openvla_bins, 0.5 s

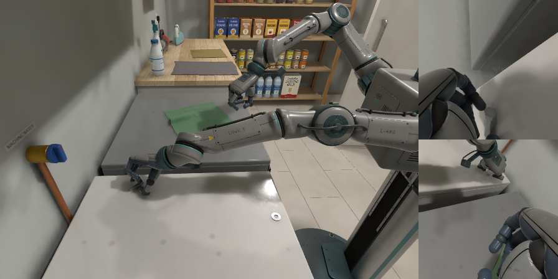R 114 -108 827, -2 83 56, -87 26 -42, 8, tips 17 29 104, 18 67 105, 7 36 87, -9 32 78, -18 32 70. L -217 139 655, -53 85 6, 68 47 -56, 16, tips 17 -23 104, 17 -72 105, 6 -36 87, -9 -31 78, -19 -32 71. Camera 488, 1 -83 -56

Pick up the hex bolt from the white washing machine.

128 128 128 128 128 128 21 128 128 128 128 128 128 128 128 128 128 128 128 128 128 128 128 129 128 128 128 128 19 129 124 128 129 134 128 128 128 128 128 128 128 128 128 128
